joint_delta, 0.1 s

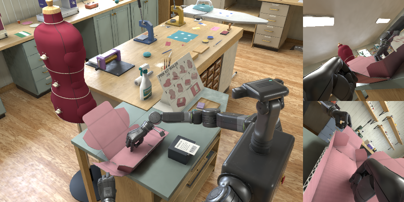R joints 67 18 -69 51 110 -44 -68, 633 -14 855, 21 28 -94, 26 91 33, 0, tips 21 44 80, 17 49 125, 6 43 74, -10 40 66, -22 39 60. L joints 43 58 -68 84 34 34 30, 557 222 906, 63 -60 -50, -36 34 -87, 0, tips 21 -44 80, 17 -47 124, 6 -44 74, -10 -40 67, -22 -38 60. Torso joints 295. Base. Camera -95 736 1920, 50 -65 -58, -80 -60 -2

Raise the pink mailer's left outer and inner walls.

R493494494491496499495500t500500500i500498500m500500501r500500500l500500500 L561520483594491348530500t500499500i500497501m500500500r500500500l500500500 B500500500
